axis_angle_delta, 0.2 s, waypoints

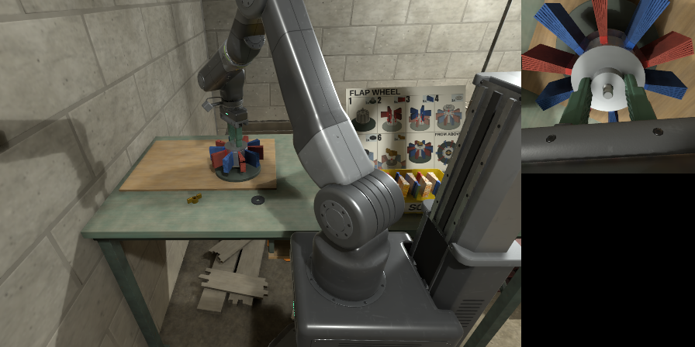R 343 -483 126, 0 0 -100, 59 -81 0, 35. Base. Camera 214 399 558, 4 -84 -54, -100 -3 -3

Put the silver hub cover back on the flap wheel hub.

position: -0.1 0.0 -0.2; rotation: 0.13 0.45 -0.89 0.2; gripper: 5.0
base: 0.0 0.0 0.0
